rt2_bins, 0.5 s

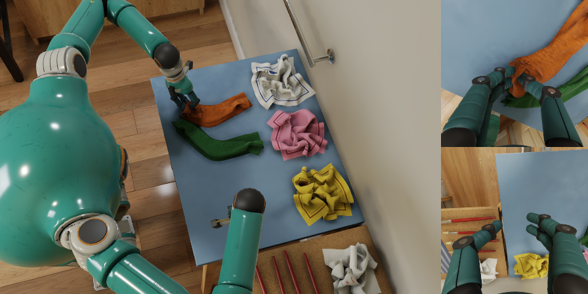R 429 -237 880, -1 0 -100, -1 100 0, 40, tips 0 -29 145, 12 28 147, -12 28 147. L 398 218 785, 20 -19 -96, 69 -67 28, 2, tips 0 12 148, 12 -6 148, -12 -7 149. Base. Camera 228 -532 2180, 15 38 -91, 96 -27 5

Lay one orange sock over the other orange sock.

0 128 128 128 128 128 128 174 128 128 128 128 128 128 128 128 128 128 127 132 134 135 128 255 128 120 124 128 132 125 128 132 125 128 128 128
